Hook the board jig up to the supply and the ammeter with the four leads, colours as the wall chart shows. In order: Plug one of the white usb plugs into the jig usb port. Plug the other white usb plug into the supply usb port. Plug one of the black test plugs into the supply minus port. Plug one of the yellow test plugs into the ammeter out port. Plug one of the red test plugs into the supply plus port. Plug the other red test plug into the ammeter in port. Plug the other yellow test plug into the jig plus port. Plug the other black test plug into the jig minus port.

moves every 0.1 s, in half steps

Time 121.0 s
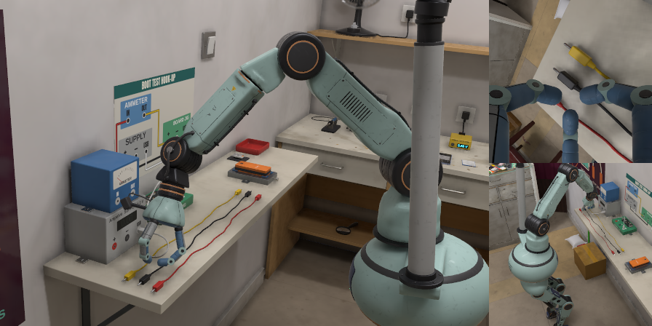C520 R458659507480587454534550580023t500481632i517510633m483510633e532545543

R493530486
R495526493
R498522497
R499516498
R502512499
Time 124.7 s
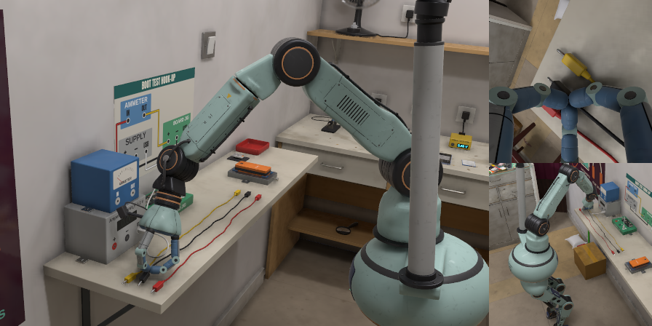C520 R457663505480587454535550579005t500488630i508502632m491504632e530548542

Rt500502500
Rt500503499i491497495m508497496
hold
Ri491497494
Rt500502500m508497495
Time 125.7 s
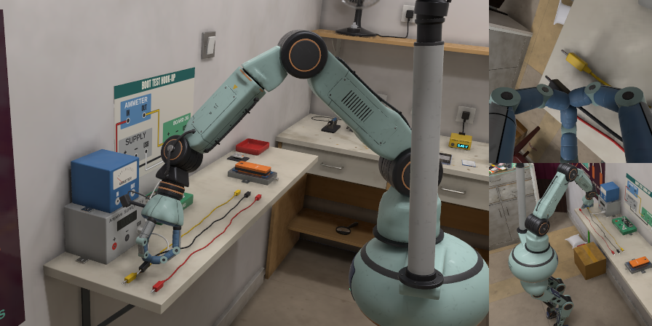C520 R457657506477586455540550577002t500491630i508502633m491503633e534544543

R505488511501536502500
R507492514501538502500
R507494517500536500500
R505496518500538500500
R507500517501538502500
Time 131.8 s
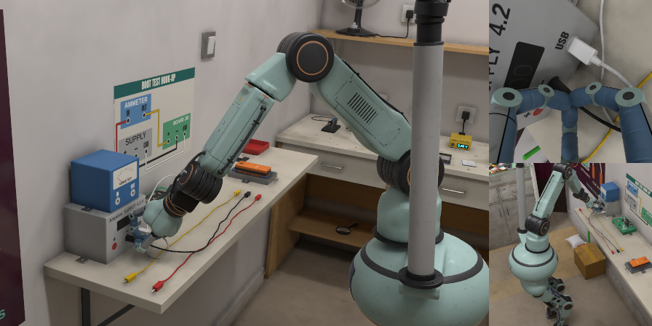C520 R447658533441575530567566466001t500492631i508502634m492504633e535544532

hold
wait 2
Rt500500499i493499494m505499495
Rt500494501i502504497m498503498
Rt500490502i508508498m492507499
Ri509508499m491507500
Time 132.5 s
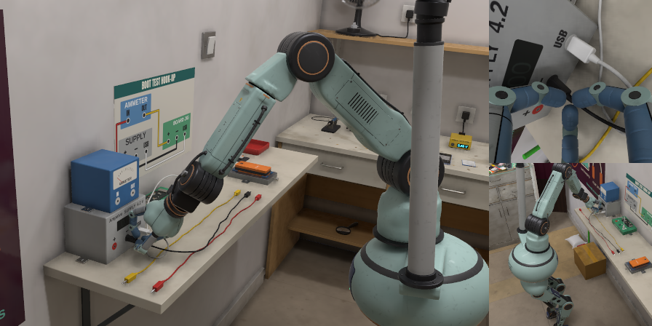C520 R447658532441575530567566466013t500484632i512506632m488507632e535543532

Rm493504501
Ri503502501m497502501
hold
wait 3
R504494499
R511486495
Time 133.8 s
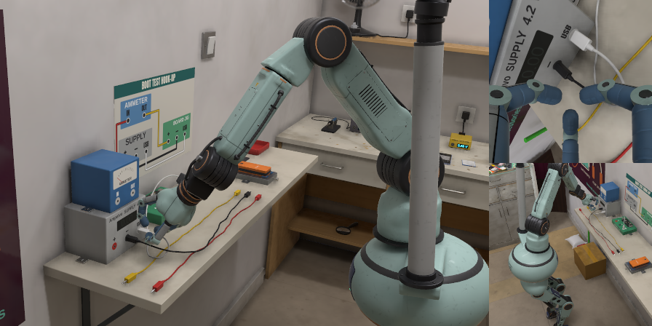C520 R455648528440576525570565471023t500481633i517510633m483510633e544534533

R510486483498468494500
R506494484498466494500
R505496482497464495500
R504498481497464495500
R499500481498464494500
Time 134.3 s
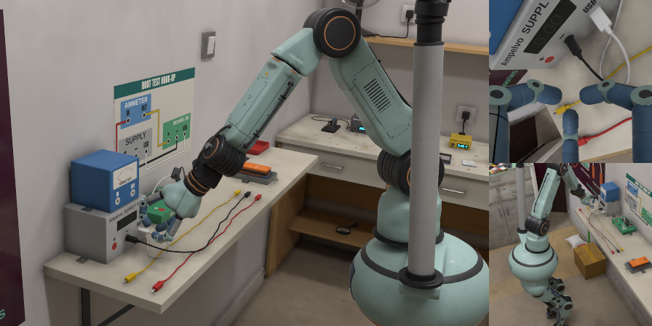C520 R456646523439579505579562494023t500481633i517510633m483510633e548531537

R498502479499464496500
R498504482499464496500
R499506484501464494500
R498506482501464494500
R495508482501464494500
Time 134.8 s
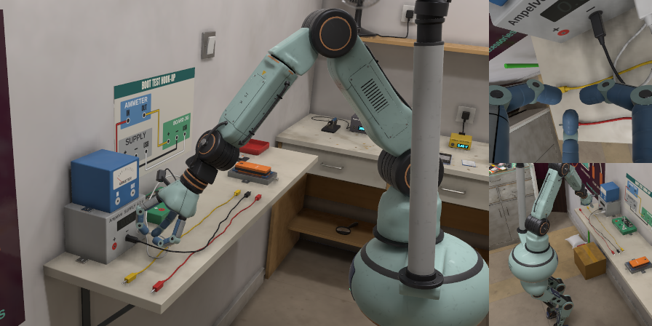C520 R456648517444582485579557523023t500481633i517510633m483510633e546531540

R493510483501464494500
R493512486501464494500
R491512487501464494500
R492514488501466494500
R493516490501466494500
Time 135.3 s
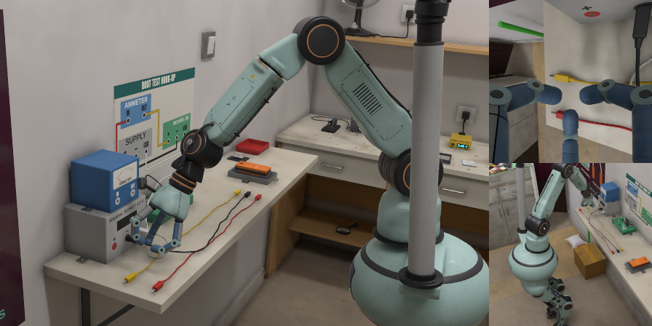C520 R454652512457585470569553549023t500481633i517510633m483510633e541536542

R494516492502470496500
R493516493502476496500
R492520491502486499500
R492522491500496500500
R495514493
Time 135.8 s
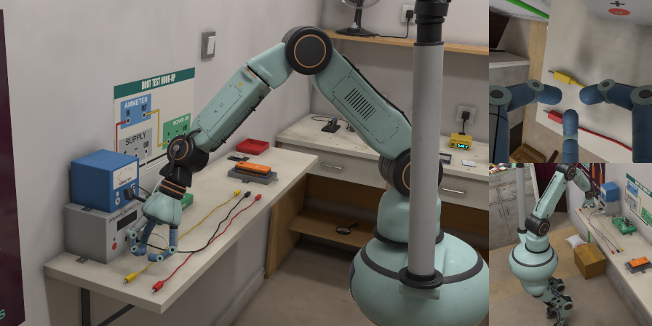C520 R453657510465587464560550562023t500481633i517510633m483510633e535542542

hold
R500500500
hold
R499502498
R492510491
R483520485
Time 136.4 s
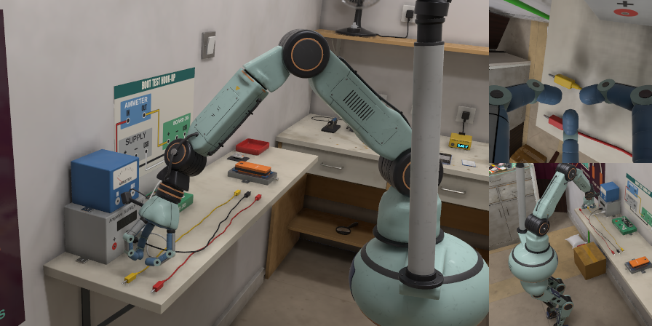C520 R452658509465587464560550562023t500481633i517510633m483510633e534543541

R482528484500498500500
R485530486
R493526493501498502500
R496522498
R497518499500500500500
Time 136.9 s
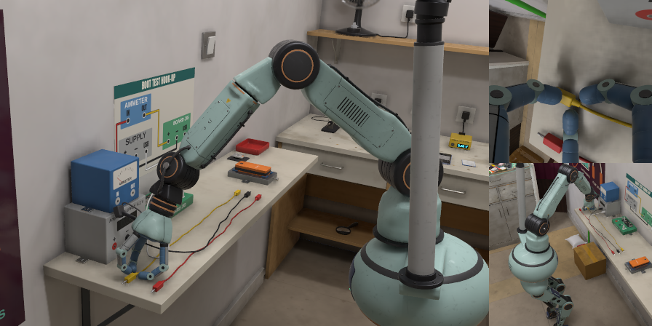C520 R448666506465587464559550563022t500481633i517509632m483509633e529549539

R500514500
hold
hold
Rt500506500i496500501m504500501
Rm504499501
Ri496499501m504499501
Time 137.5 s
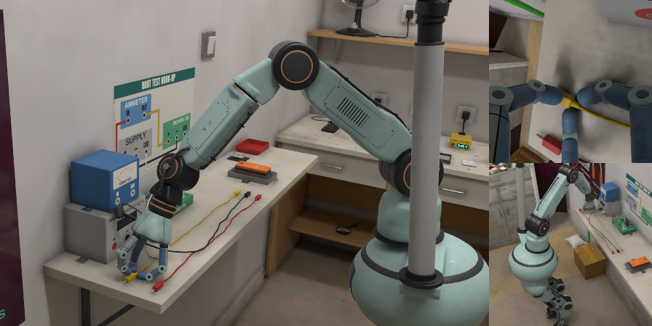C520 R448666506465587464559550563019t500482633i515508632m485508632e529549539

Rt500505499i496498500m504498500
Ri496497500m501500500
Ri496497500
Rt500499500i496497500m500500499
Ri498499500
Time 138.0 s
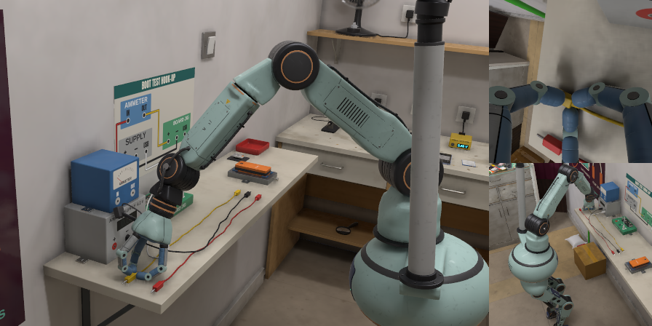C520 R448666506465586464559550563012t500484632i509505633m487507633e529550539

Rt500501500i497499498m504498498
Rt500504499i495498496m506497497
Rt500506497i493497494m508496495
hold
Rt500505498
Rt500503500
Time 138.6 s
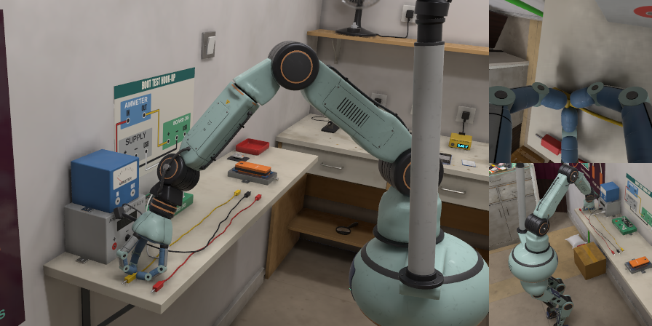C520 R448666506465587464559550563008t500487629i509504632m487506632e529550539

hold
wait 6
R499504498
R499498498
R500492500
R500486500
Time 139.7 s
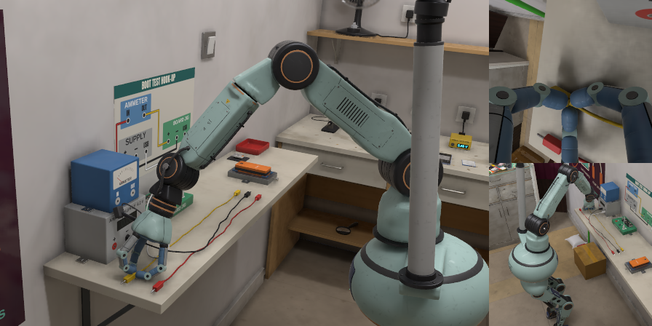C520 R448666506466587464560550563008t500488629i509503632m488506632e529549539

R500480500t500502500i493498496m507497497
R500478500
R500486500i493497496
R500494500t500502499i492497495
Rt500502500m507498496
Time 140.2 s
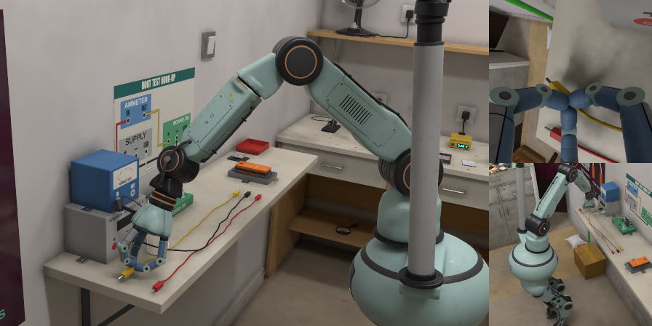C520 R448662506466587464560550563003t500490629i508502632m490503631e531547540

hold
R501498502
R502480503500502500500t500502500i492497495
R503462505498504501500m508498496
R508458509496516505500i491497495
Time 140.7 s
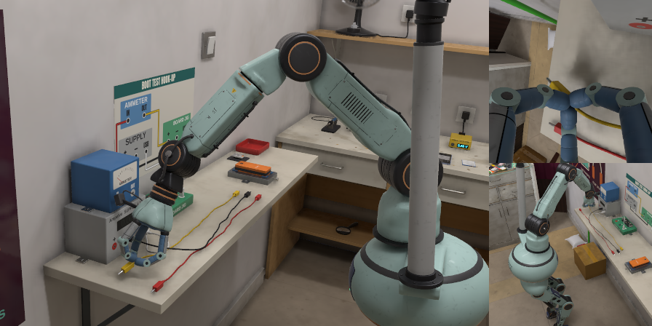C520 R449657507465586464560551562002t500491630i508502632m490503632e533544540

R512466514495528506500
R514468517495534506500t500502499m508497495
R514470520496534505500
R516472523497536507500t500503499m509497495
R517474525499534506500
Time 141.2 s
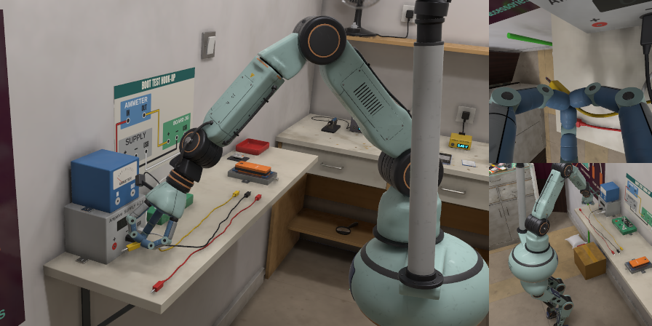C520 R452648512449582473572557539002t500491631i507502633m491503633e543534541

R517476525499534506500i490497494
R517478525499536506500
R518478526501536504500i490496493m509497494
R518478526501534504500t500503498
R516478528501534504500
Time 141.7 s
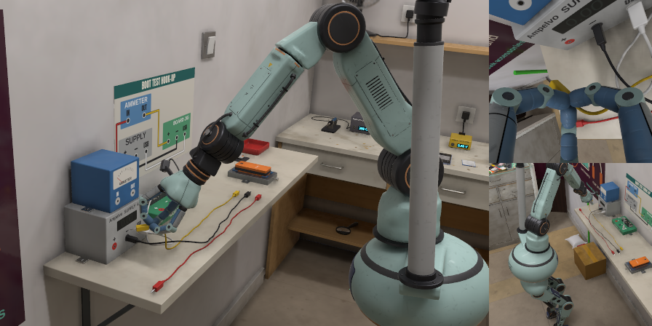C520 R456641520439579491578561513002t500491631i507502633m491503633e551528540

R515480529502536503500
R513480530502536503500
R512480528501536502500
R509480530501536502500
R504482531501536502500
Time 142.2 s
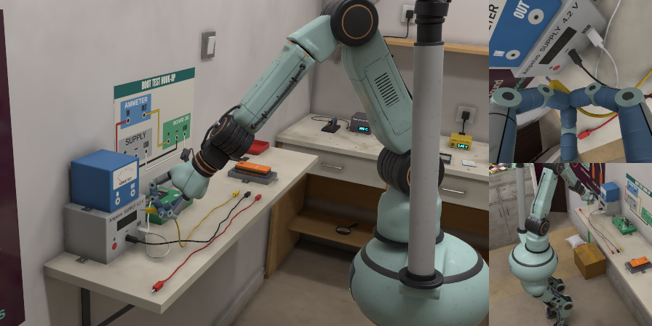C520 R460635529438577513576563486002t500491631i507502633m491503633e557524539

R496484529501536502500
R489488527501534502500
R483494524501530502500
R479500519501524502500
R476502514500514500500
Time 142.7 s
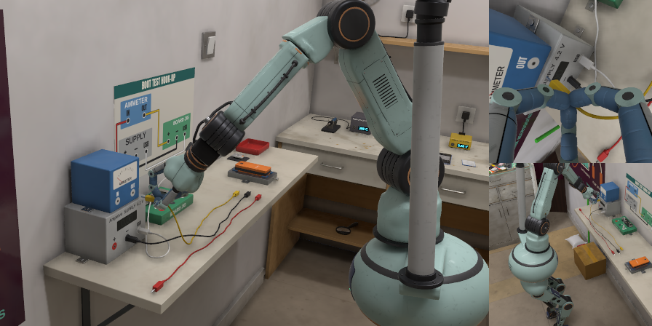C520 R457632536443576530568564465002t500491631i507502633m491503633e554526538

R475502512
R484502509
hold
hold
R500500500501500502500
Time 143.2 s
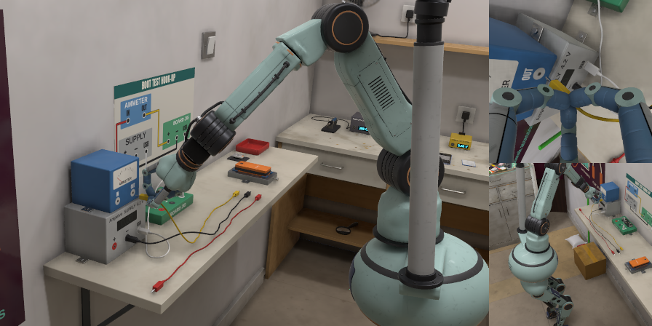C520 R454633538444577532567564463002t500491631i507502633m491503633e551528538

hold
hold
hold
R497498502501498504500
R495496503504496509500
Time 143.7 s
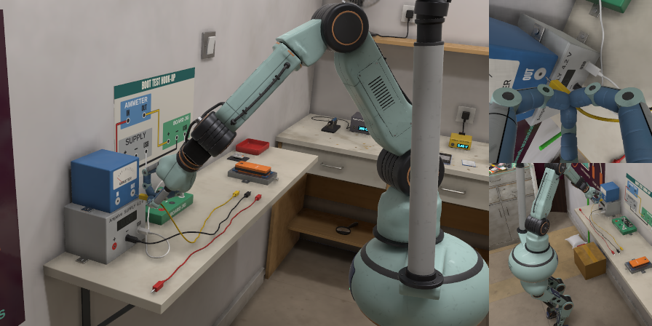C520 R453633538442575532566566464002t500491631i507502633m491503633e551528538

R493498505
R491500504
R489500505
R491500504
R492500503
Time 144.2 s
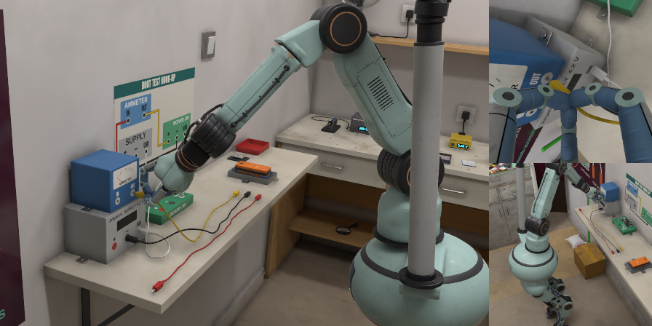C520 R451632539440573532565568465002t500492631i507502633m491503633e551529538

hold
hold
hold
R494498502
R491498504
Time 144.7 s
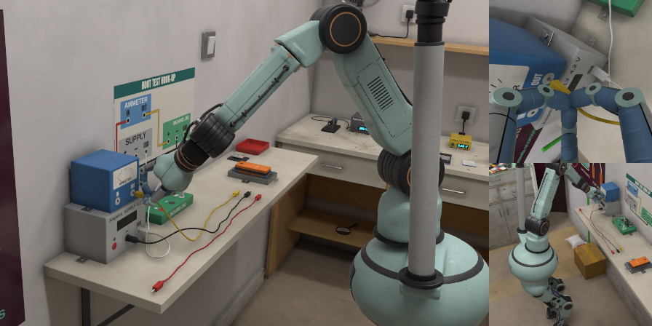C520 R451632539440573532565568466001t500492631i507502634m491503633e550529538

R487498506
R489500505
R487500506
R486500507
R484500508
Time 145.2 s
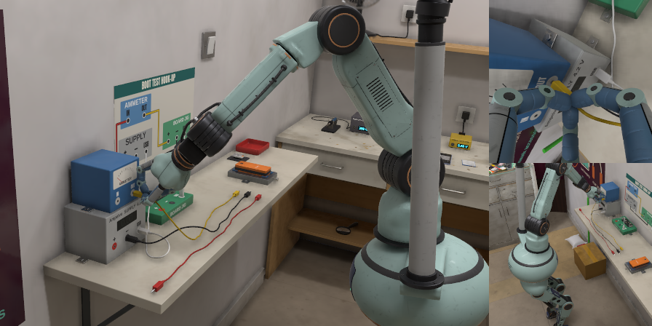C520 R449632540440573532565568466002t500493630i508504633m491505633e550529538

R484500508499500503500
R484500508
R489500505
R491500504500500500500
hold
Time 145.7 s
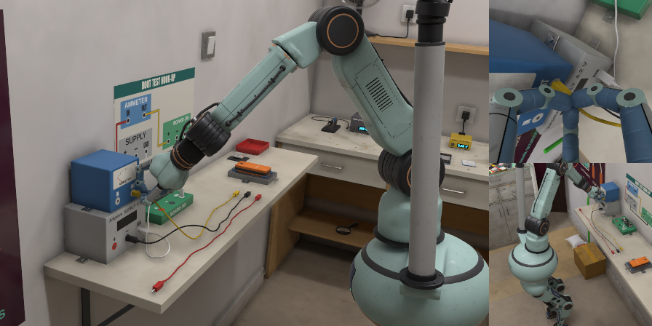C520 R448632541440573532564568466002t500493630i508504633m491505633e549530538

hold
R495500503
R498500501
R503500498
R506500498
R506500498
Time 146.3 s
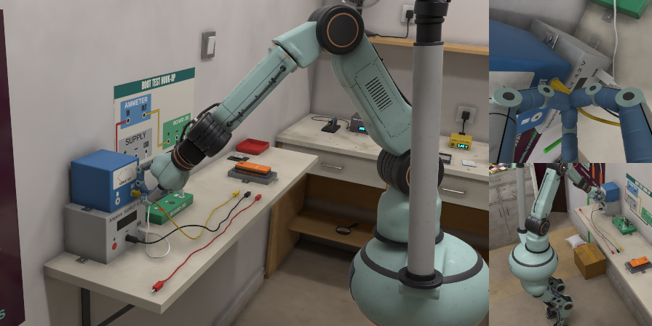C520 R449632540439573532564568465001t500492631i507502633m491503633e550529538

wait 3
Rt500500499i494499495m505499495
Rt500494501i503504498m498504498
Rt500490502i508507499m493506499
R502498499i510507500m492507501
Ri507505501
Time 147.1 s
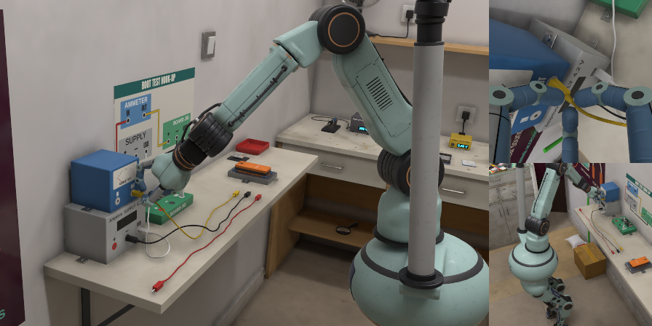C520 R450632540439573532564568465013t500484632i512506632m487507631e550529538

Ri503502501m498502501
hold
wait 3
R504494499
R509486496
R519474492
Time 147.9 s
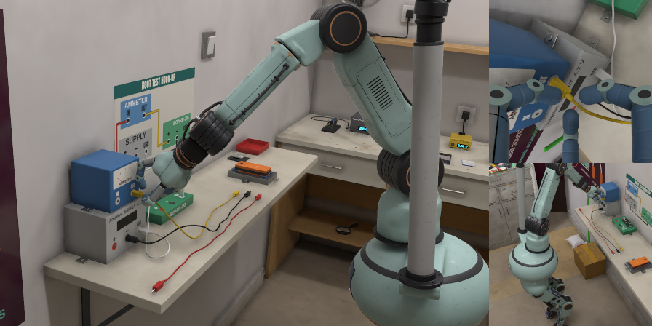C520 R450631540439573532564568466022t500481633i516510633m484510633e551528538

R527468486500498500500
R534466479502492499500
R535474474503484498500
R530490472502474496500
R521506474502468496500
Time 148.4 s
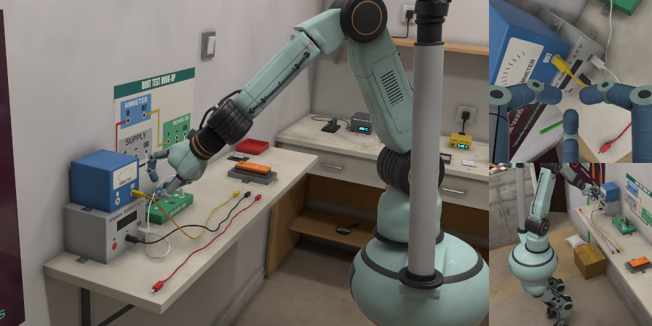C520 R459624534437573526569568475022t500481633i516510633m484510633e561522539

R516516477504464495500
R513520477504464495500
R511520478503464493500
R511520478503466493500
R511522478501466494500
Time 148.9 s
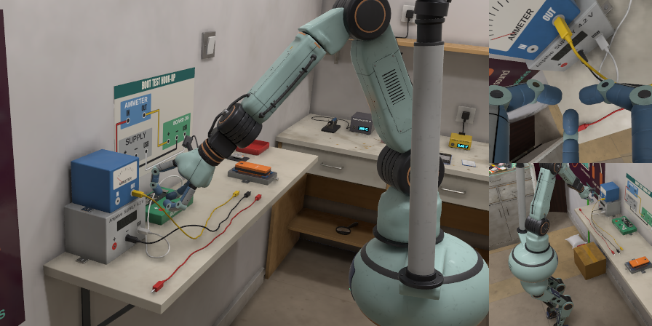C520 R462629527435576507576565502022t500481633i516510633m484510633e563521541

R510524479501464494500
R510524479501464494500
R510524479501466494500
R510524479501466494500
R507524478501464494500
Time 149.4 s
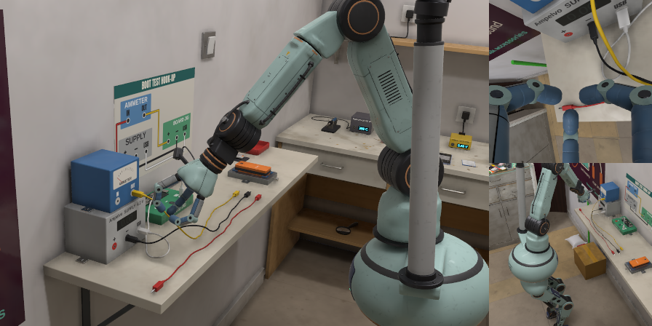C520 R465635520440579489575561526022t500481633i516510633m484510633e560523542

R505526479500464493500
R505526479500464493500
R505524479501466494500
R505524479501466494500
R504526481500464493500
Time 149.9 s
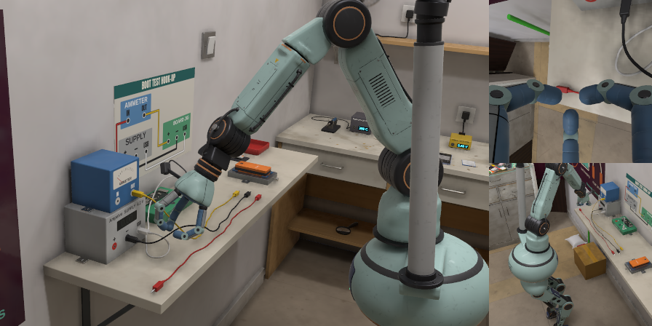C520 R467643513453583470564555554022t500481633i516510633m484510633e553526543

R502524482500466493500
R502524482501466494500
R504526481501464494500
R502526482498464494500
R499526484498466494500
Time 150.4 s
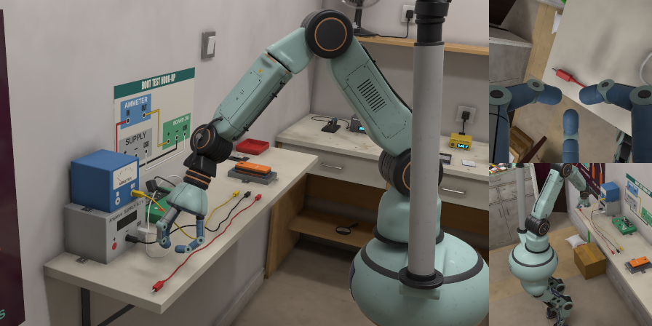C520 R468650508471586458545552573022t500481633i516510633m484510633e545533543

R497524488501472494500
R497522488501478497500
R497522488499488498500
R497524488
R499516491500498500500
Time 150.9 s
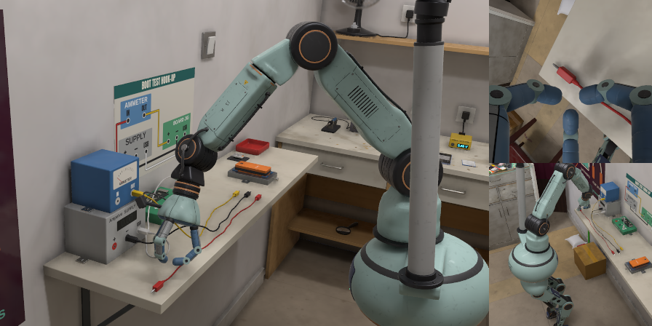C520 R467657504481587454534550580022t500481633i516510633m484510633e538539542

hold
hold
hold
R494510492
R489522481500502500500
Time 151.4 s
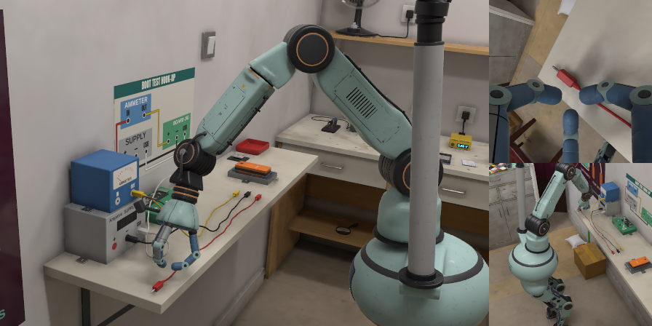C520 R467659502481587454533550580022t500481633i516510633m484510633e537540542

R491528480
R493528486
R497526492
R498522497
R499518498
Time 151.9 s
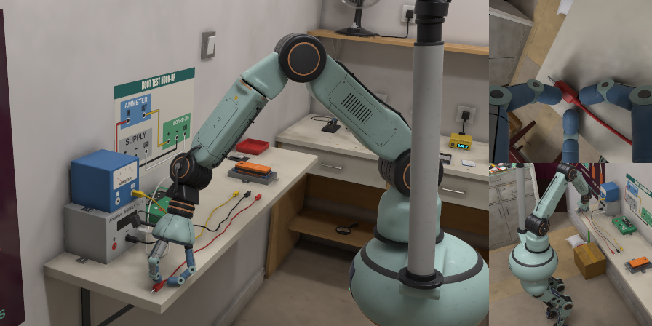C520 R465666499481587454534550580022t500481633i516510633m484510633e532545539

R500514500
hold
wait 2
Rt500506500i496499501m504499501
R499506498
Ri496499501m504499501
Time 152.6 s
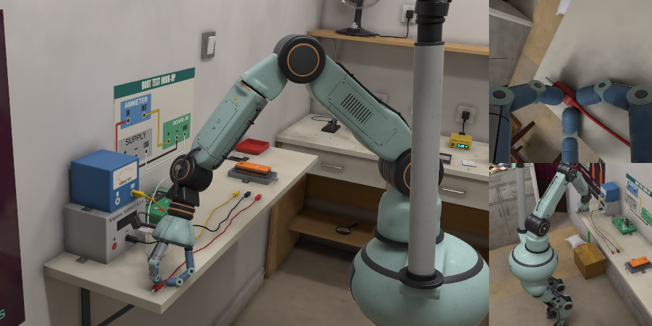C520 R465666499480587454534550580016t500483633i514507633m486508633e532546539

Rt500505500i495498500m505498500
Rt500499500i495498500m505497500
Rt500499500i495497500m505497500
Rt500502499i498499498m502499498
Rt500505498i495499496m504499496
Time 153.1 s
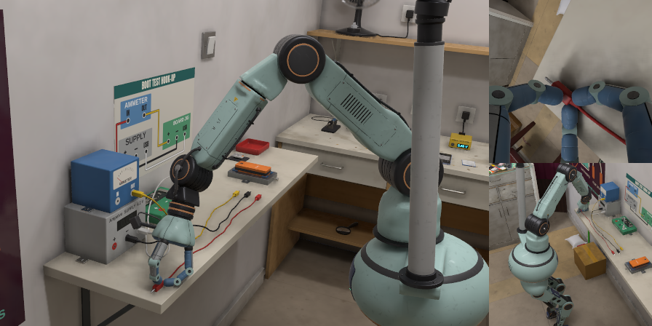C520 R465666500480586454534550580011t500482633i511505634m490505634e532546539

Rm505499496
hold
hold
Ri495498497
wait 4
Rt500501501m506498496
hold
hold
R500502500
R500496500
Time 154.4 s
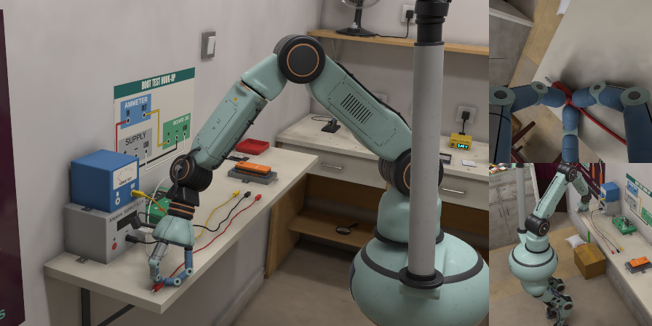C520 R465666500480587454534550580009t500485632i510505633m490506632e532546539

R501488497
R501480497t500502499i496498497m504498497
R500478500t500502498i495498496m504498497
R501482502t500503498i494498496m505497496
Ri493498496m506497496
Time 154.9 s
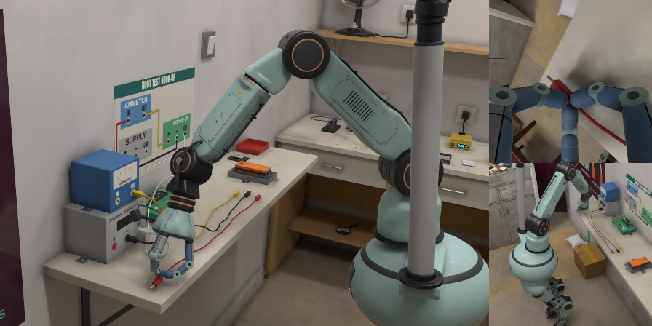C520 R465662499480587454534550580006t500488630i509504632m491504631e534543540

R500498500t500503499i493497496m507497496
hold
Ri492497495
R500496500t500502500
R498480501500502500500m508497495
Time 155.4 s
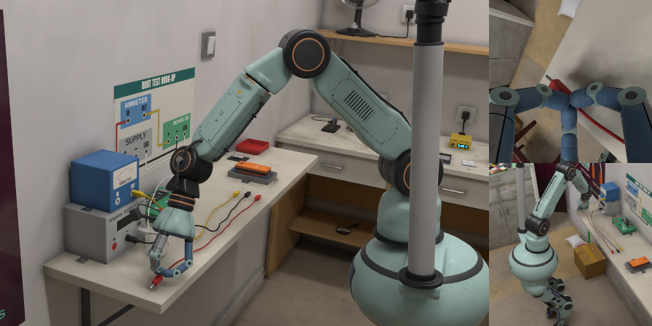C520 R465661499480587454534550580003t500490630i509503632m491503632e534543540

R498466504500506500500t500502500
R497468507499516503500
R497478507502528506500m508497495
R497488509502534506500i491497495
R495494513502534506500
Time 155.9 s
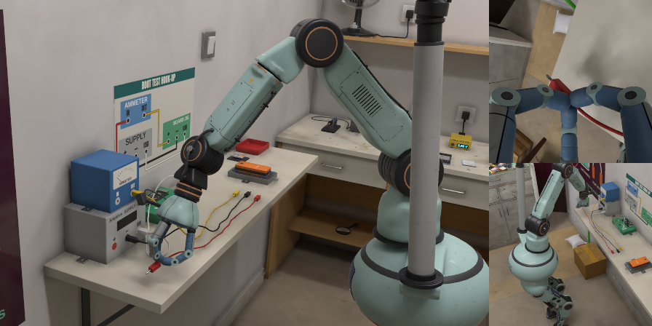C520 R464654502467586460549551571002t500491630i509502633m492503632e540537540

R493496515503536505500
R493500515503536505500t500502500m509497495
R493502515505534507500
R494502516506534505500
R491502516505536504500t500502499i490497494
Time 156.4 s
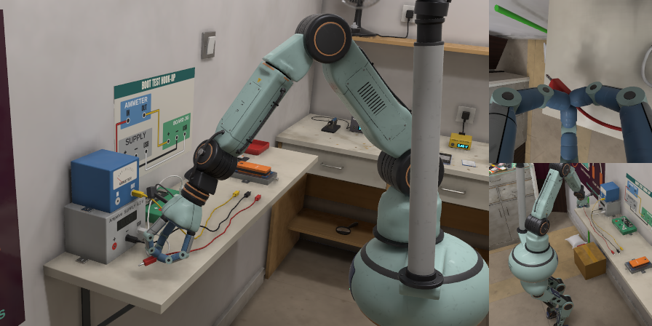C520 R461654507452585477567552553002t500491630i509502633m492503633e544534538

R489504512506536505500m509497494
R490506514506534505500
R490506514508534504500t500503499m510497494
R489506512508534504500
R489506512508536504500
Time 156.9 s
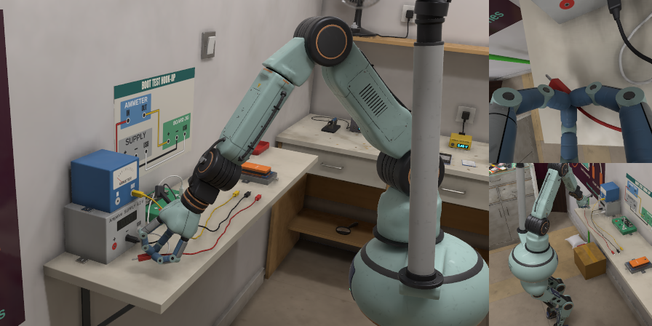C520 R458655511444583499579553531001t500492631i509502634m492503633e543535533

R486506512507536507500
R485506510507534507500m510496493
R485504510507534507500
R484504509506534505500
R484506509506534505500
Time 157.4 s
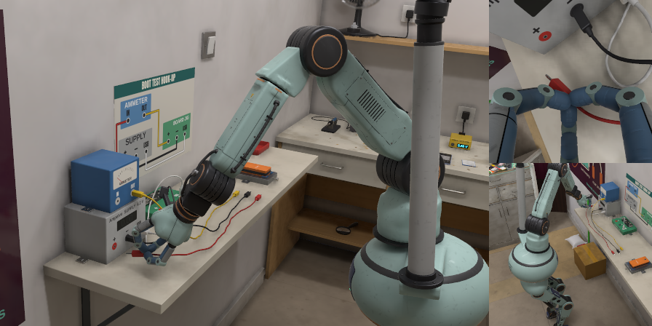C520 R454657515443579522582557507001t500492631i509502634m492503633e539540527

R484506509507534507500
R483504507507536507500
R485504506507534507500
R486504505505528507500
R485504506503524505500
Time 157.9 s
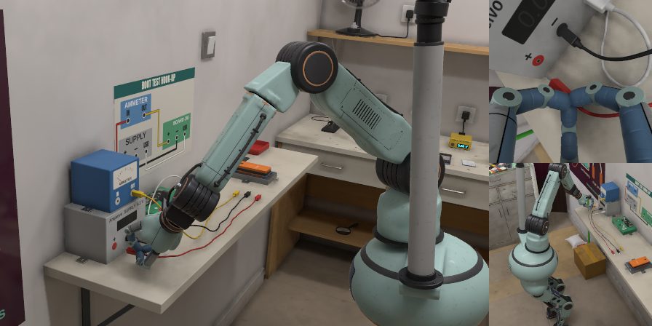C520 R450658517449574543577562485001t500492631i509502634m492503633e534547520

R480504509502514503500
R477506509
R484504509
hold
hold
hold
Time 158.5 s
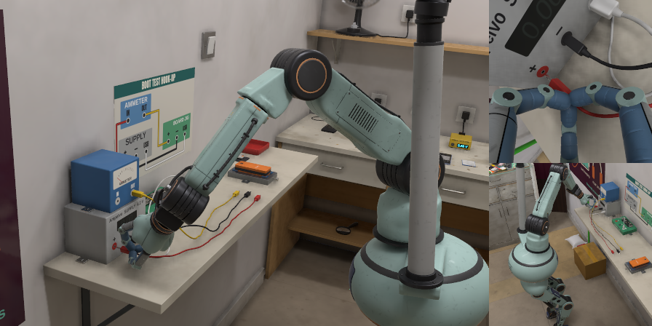C520 R447659519450574545576562483001t500492631i509502634m492503633e532551520

R497500499
R496502501501502502500
R492502503
R491500504
R491500504
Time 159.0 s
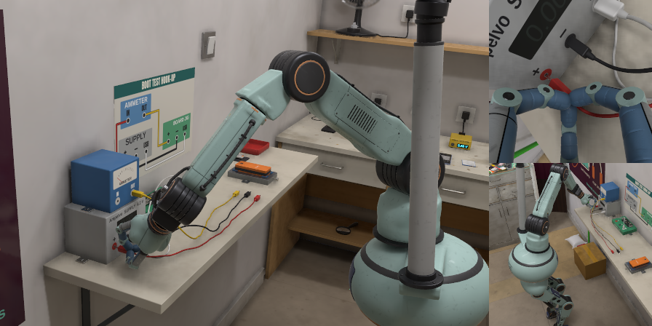C520 R445659520450573546576563482001t500492631i509502634m492503633e531552520

R491500504
R491500504
hold
hold
hold
